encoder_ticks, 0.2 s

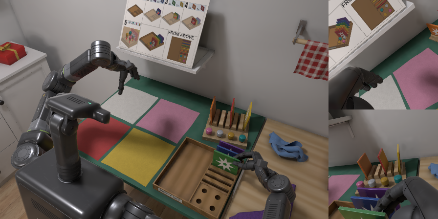R joints 34 86 -24 92 144 -47 -4, 512 -385 116, 4 81 -58, 100 1 8, 2, tips 15 37 125, 24 55 125, 7 53 125, -10 43 56, -22 42 51. L joints 117 29 -57 99 73 -113 60, 513 116 313, 0 0 -100, -100 0 0, 96, tips 15 12 123, 21 -106 124, 4 -106 125, -13 -107 122, -28 -104 102. Torso joints 152. Base. Camera -153 -475 956, 63 40 -67, 51 -86 -3
2439,3029,1778,3093,3682,1508,1997,2,15,37,125,24,55,125,7,53,125,-10,43,56,-22,42,51,3380,2378,1396,3170,2875,761,2736,96,15,12,123,21,-106,124,4,-106,125,-13,-107,122,-28,-104,102,152,0,0,2048

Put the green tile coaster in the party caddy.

2440,3024,1777,3090,3678,1506,1999,0,16,52,119,23,51,124,6,45,121,-11,42,56,-22,42,51,3379,2378,1396,3169,2875,761,2736,96,15,12,123,21,-106,124,4,-106,125,-13,-107,122,-28,-104,102,152,0,0,2048
